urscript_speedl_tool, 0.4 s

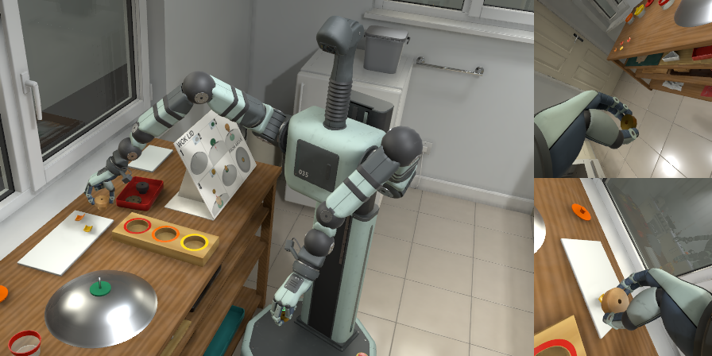R -446 989 1455, 0 100 1, -100 0 -9, 39, tips 12 11 105, 20 63 105, 5 63 105, -8 36 47. L 108 974 986, 1 100 0, 65 -1 76, 20, tips 12 -22 104, 21 -55 106, 5 -55 105, -9 -36 47. Base. Camera 1131, 4 51 86, 100 -7 0

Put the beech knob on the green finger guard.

speedl(in_tool([0.240, -0.012, 0.001, 0.01, 0.01, -0.50]), a=5) # right
rq_move(176) # right
set_thumb([0.000, 0.000, 0.000]) # right
set_index([0.000, 0.000, 0.000]) # right
set_middle([0.000, 0.000, 0.000]) # right
set_ring([0.000, 0.000, 0.000]) # right
speedl(in_tool([0.000, 0.000, 0.000, 0.00, 0.00, 0.00]), a=5) # left
rq_move(238) # left
set_thumb([0.000, 0.000, 0.000]) # left
set_index([0.000, 0.000, 0.000]) # left
set_middle([0.000, 0.000, 0.000]) # left
set_ring([0.000, 0.000, 0.000]) # left
set_base([0.000, 0.000, 0.000])
